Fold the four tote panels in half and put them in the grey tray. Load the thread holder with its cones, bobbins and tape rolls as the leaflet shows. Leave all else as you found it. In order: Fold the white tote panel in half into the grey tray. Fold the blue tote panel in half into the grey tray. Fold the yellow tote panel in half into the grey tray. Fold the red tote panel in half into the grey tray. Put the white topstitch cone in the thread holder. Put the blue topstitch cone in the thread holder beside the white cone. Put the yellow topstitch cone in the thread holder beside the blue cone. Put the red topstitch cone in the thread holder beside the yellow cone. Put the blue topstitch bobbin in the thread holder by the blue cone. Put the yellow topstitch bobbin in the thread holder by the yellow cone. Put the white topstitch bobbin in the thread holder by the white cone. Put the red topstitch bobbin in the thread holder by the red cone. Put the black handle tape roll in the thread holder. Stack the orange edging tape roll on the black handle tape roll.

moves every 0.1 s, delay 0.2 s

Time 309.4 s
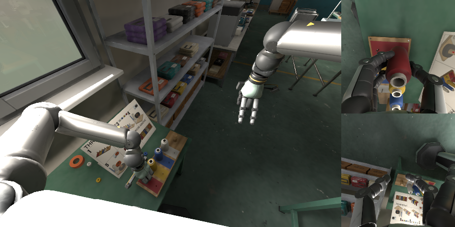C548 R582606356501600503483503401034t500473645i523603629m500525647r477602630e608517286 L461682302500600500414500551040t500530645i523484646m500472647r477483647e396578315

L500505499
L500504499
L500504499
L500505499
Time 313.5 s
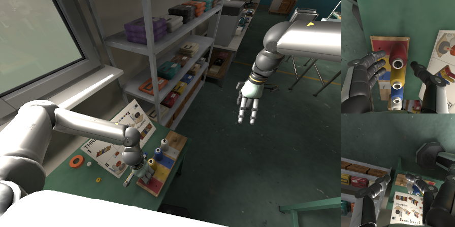C548 R582606356501600503483503401034t500473645i523603629m500525647r477602630e607517286 L460672303500600500416500555057t500538645i523464647m500463647r477464647e393572315

L494495514500514501500e496489501
L495498517500515501500
L496499520500515500500
L496499521500515500500
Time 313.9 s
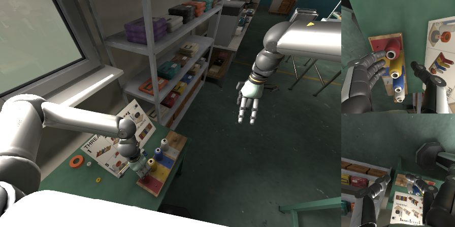C548 R582606356501600503483503401034t500473645i523603629m500525647r477602630e608517286 L458668309500600500429500570057t500538645i523464647m500463647r477464647e391567315

L496498523500516500500
L497498523500516500500
L497499522500515500500
L497501522500515500500
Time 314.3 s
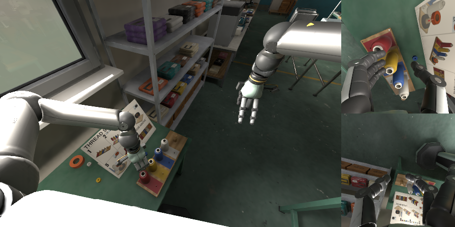C548 R582606356501600503483503401034t500473645i523603629m500525647r477602630e608517286 L456668319500600500448500585057t500538645i523464647m500463647r477464647e390565314

L497504524501515500500
L498508524501515500500
L498512525500515500500e510500507
L498515523500515500500
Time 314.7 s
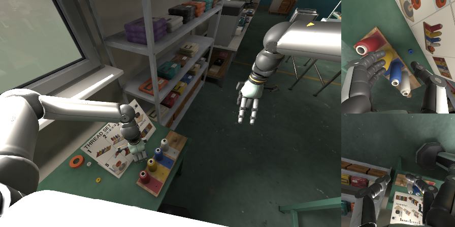C548 R582606356501600503483503401034t500473645i523603629m500525647r477602630e608517286 L455669329500600500469500595057t500538645i523464647m500463647r477464647e392565315

L499518522501516500500
L500522516500514500500
L500526512500510500500
L500530508501507500500
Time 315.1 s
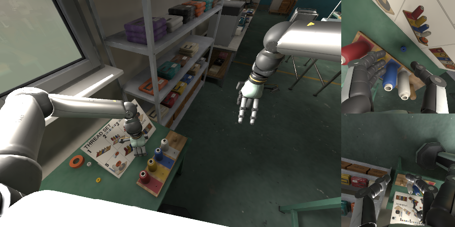C548 R582606356501600503483503401034t500473645i523603629m500525647r477602630e608517286 L454677340500600500492500600057t500538645i523464647m500463647r477464647e397567318

L500533504501504500500
L500533501501502499500
L500531499
L500525499
